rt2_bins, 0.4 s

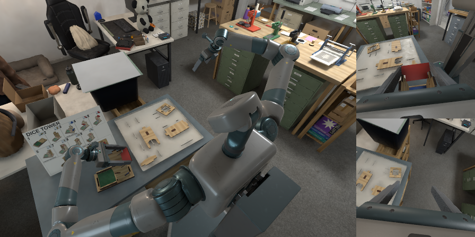R 652 -421 417, 47 1 -88, 12 -99 5, 110. L 495 248 175, -20 -80 -57, -98 21 5, 95. Base. Camera -95 356 1087, 52 -42 -75, -61 -79 2

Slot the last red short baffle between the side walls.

0 128 128 128 128 128 128 36 129 134 125 127 130 128 86 128 128 128
